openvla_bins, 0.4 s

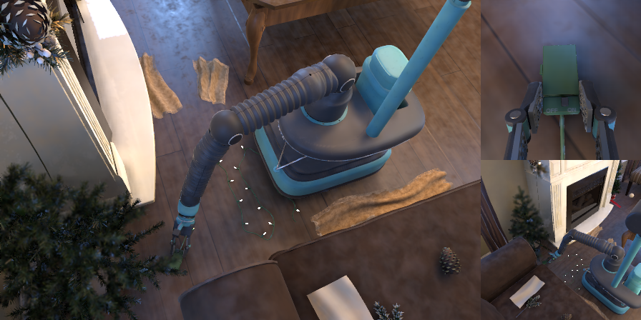R -236 353 1501, -22 94 25, -96 -25 9, 36. Camera 1532, 5 -46 -89

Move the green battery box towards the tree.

128 128 128 128 128 128 166
